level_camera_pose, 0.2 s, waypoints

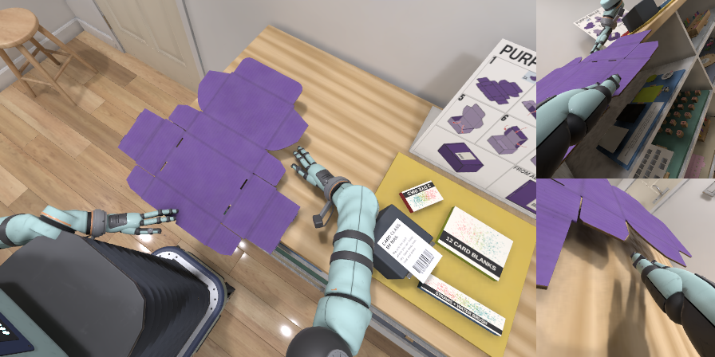R 119 650 259, -10 97 20, -41 -22 88, 24, tips 46 88 62, 22 120 81, 4 129 85. L -304 696 128, 35 93 -8, -88 30 -37, 25, tips 46 -87 63, 22 -121 81, 3 -129 85. Base. Camera 1440, 1 93 38, 100 -1 0
R530663315490597520459478588024t500500500i500500500m500500500 L424674282535593492412530463025t500500500i500500500m500500500 B500500500

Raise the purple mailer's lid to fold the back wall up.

R525665323488596525458472586024 L424675282534594492412529463025i501500500m500501501
